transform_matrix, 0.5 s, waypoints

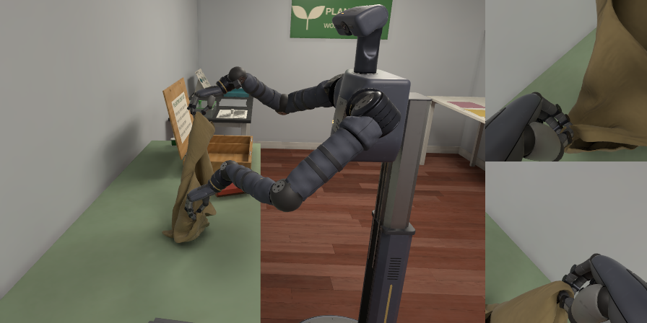R 623 -224 1245, 30 9 -95, 91 27 32, 0, tips 18 49 119, 22 62 125, 4 60 125, -12 56 122, -28 87 110. L 606 9 927, 10 0 -100, -99 4 -10, 0, tips 18 -51 119, 21 -62 126, 4 -54 123, -12 -53 122, -28 -55 109. Base. Camera 414 1288 1588, 2 -94 -33, -100 -3 2
right matrix: -0.289 0.908 0.303 0.623 0.957 0.274 0.091 -0.224 -0.001 0.317 -0.949 1.245; gripper: 0.000; thumb: 0.018 0.049 0.119; index: 0.022 0.062 0.125; middle: 0.004 0.060 0.125; ring: -0.012 0.056 0.122; little: -0.028 0.087 0.110
left matrix: -0.040 -0.994 0.098 0.606 -0.999 0.039 -0.002 0.009 -0.001 -0.098 -0.995 0.927; gripper: 0.000; thumb: 0.018 -0.051 0.119; index: 0.021 -0.062 0.126; middle: 0.004 -0.054 0.123; ring: -0.012 -0.053 0.122; little: -0.028 -0.055 0.109
base: 0.000 0.000 0.000

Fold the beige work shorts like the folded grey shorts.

right matrix: -0.278 0.907 0.316 0.610 0.961 0.262 0.093 -0.207 0.002 0.330 -0.944 1.267; thumb: 0.019 0.067 0.109; index: 0.020 0.044 0.118; middle: 0.004 0.050 0.120; ring: -0.013 0.056 0.122; little: -0.027 0.087 0.110
left matrix: -0.091 -0.986 0.143 0.599 -0.996 0.089 -0.017 0.052 0.004 -0.144 -0.990 1.006; thumb: 0.020 -0.071 0.107; index: 0.020 -0.038 0.117; middle: 0.005 -0.047 0.121; ring: -0.012 -0.052 0.122; little: -0.027 -0.053 0.109
